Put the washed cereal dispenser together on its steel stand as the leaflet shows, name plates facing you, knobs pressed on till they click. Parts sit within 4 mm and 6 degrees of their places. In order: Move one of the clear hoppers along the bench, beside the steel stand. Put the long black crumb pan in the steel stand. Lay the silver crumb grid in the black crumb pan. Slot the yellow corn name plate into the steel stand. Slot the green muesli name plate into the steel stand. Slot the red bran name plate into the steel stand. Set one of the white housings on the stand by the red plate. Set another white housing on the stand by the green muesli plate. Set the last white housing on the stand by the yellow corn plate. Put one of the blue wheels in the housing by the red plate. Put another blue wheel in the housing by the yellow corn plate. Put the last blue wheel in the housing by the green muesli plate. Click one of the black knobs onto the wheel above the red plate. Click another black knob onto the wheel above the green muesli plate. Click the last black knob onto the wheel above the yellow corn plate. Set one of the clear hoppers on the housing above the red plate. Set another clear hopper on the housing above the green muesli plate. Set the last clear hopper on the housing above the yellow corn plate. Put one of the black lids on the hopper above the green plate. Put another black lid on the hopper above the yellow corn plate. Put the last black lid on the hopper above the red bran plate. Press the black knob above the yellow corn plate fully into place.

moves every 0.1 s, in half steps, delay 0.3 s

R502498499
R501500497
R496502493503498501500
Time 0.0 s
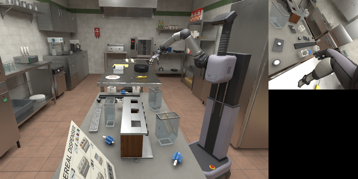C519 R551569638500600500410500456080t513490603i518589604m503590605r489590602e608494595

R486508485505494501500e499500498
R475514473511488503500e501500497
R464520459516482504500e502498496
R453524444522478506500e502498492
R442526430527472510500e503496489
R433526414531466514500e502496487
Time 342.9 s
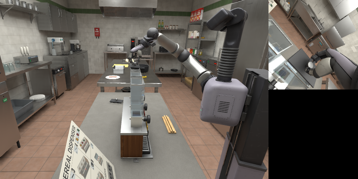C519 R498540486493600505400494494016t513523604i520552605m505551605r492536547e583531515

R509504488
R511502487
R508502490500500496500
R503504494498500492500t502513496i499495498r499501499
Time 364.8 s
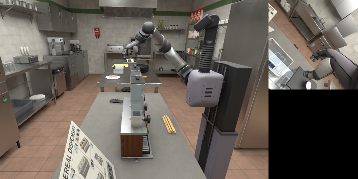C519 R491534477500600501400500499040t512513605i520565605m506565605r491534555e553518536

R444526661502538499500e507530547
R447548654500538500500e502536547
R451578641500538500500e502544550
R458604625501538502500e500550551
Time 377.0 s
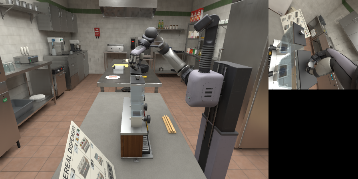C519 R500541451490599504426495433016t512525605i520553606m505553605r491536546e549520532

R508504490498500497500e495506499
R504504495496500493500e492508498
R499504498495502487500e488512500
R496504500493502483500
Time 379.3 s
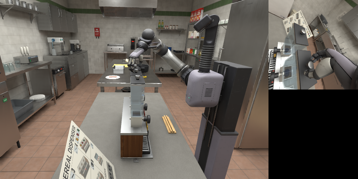C519 R500544451501600499425500434036t512515605i520564606m505563605r491535552e546523532

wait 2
R502480499
R502462499
R503446498
R502444496
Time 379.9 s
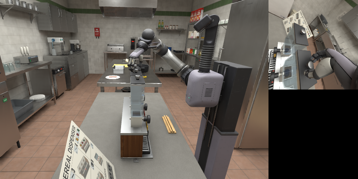C519 R500544451501600499425500434036t513515605i520563606m505563605r491534555e546523532

R503458498
R501476497
hold
hold
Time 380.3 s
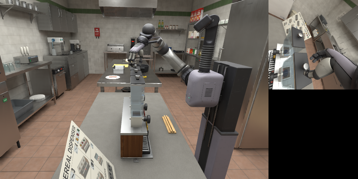C519 R500537451501600499425500434036t513515605i520563606m505563605r491534555e548521530

hold
R502498499
B498502500
B490506500
B479512500
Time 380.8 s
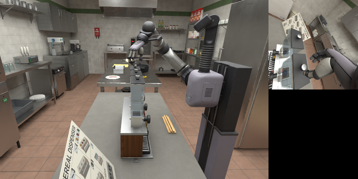C519 R500534451501600499425500434036t513515605i520563606m505563605r491534555e548520528

B467518500
B458524500
B450528500
B445532501
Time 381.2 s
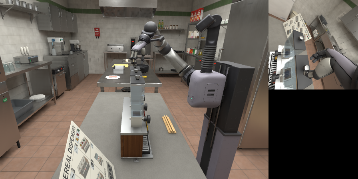C519 R505535448501600499425500434036t513515605i520563606m505563605r491534555e552520526

B442533501
B441534500
B442533500
B446531500
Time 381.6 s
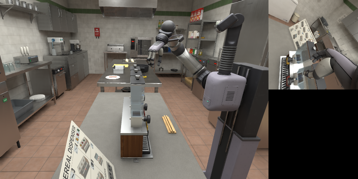C519 R524534438501600499425500433036t513515605i520563606m505563605r491534555e572520516

B453527500
B461522500
B471517500
B481510500
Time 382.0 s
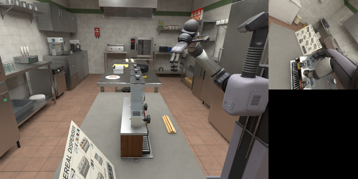C519 R551534423500600500425500433036t513515605i520563606m505563605r491534555e596520503

hold
hold
hold
hold
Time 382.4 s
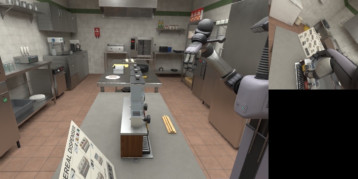C519 R563534417500600500425500433036t513515605i520563606m505563605r491534555e609520496

hold
hold
hold
hold
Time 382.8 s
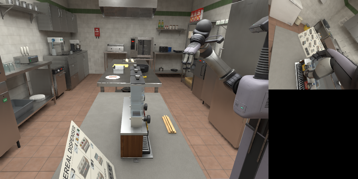C519 R561535418501600499425500433036t513515605i520563606m505563605r491534555e609520496

hold
R502510499e500510500
R502526499e500526500
R502546499e499544503
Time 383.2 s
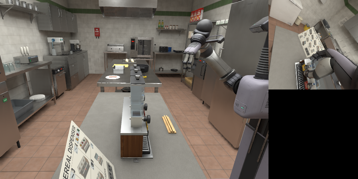C519 R561534418501600499425500433036t513515605i520563606m505563605r491534555e609520496

R501562497e499554503
R501566497e498558504
R501560497e499556503
R502554499e501554502
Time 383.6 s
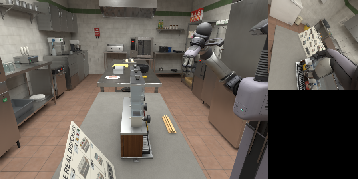C519 R562538418501600500425500433036t513515605i520563606m505563605r491534555e609523496

R502552499e500554500
R502544499e501554497
R502530499e501542495
hold
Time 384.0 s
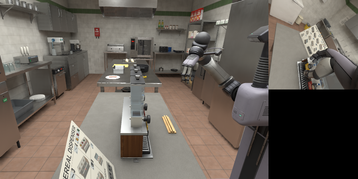C519 R562548418501600499425500433036t513515605i520563606m505563605r491534555e609532496

hold
hold
hold
R494512513509494507500t500499500i500502500m500502500
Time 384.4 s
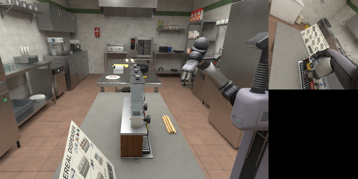C519 R562554418501600499425500433036t513515605i520563606m505563605r491534555e609539496

R486526531517486513500t500492500i500509500m500509500
R473544557530474524500
R465560579538466533500
R456572598546458543500e504538577
R452584612548454550500
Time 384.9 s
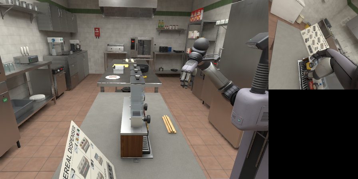C519 R561555420498600503427500432041t513513605i520566606m505566605r491534555e609539497

R450588620548450558500
R449592623545450561500
R450594624540448564500
R449594625537448566500e553598622
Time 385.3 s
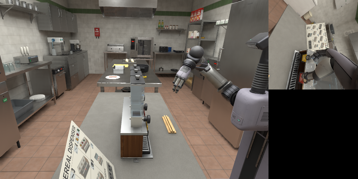C519 R555563432479596519440503420052t513507605i520572606m505572605r491534555e610544507

R450596627532448570500e566616619
R450596627528450572500
R450596627522450573500
R453590618517452569500
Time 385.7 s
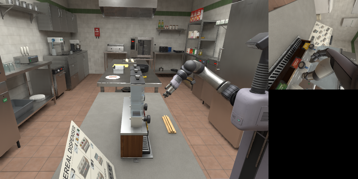C519 R545577452443576529462507408053t513507605i520572606m505572605r491534555e616555526

R463570594512462556500
R474548566506474541500
R481530543503484528500
R486524531501488521500
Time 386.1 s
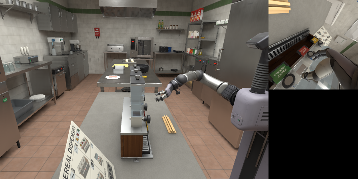C519 R534593474410541515489511401053t513507605i520572606m505572605r491534555e628574542

R487520529501490518500
R486514524502492515500
R485510518502494511500
R474504511500496507500
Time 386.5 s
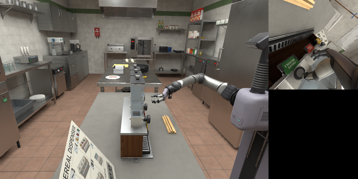C519 R531599482403523504498512401053t513507605i520572606m505572605r491534555e634579545

R464500502500498504500
R464496498
R473496497
hold
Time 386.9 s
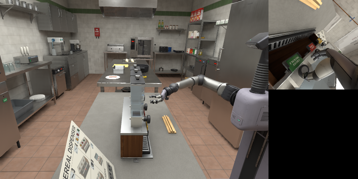C519 R528602487401516500502512401053t513507605i520572606m505572605r491534555e634583545

hold
hold
hold
hold
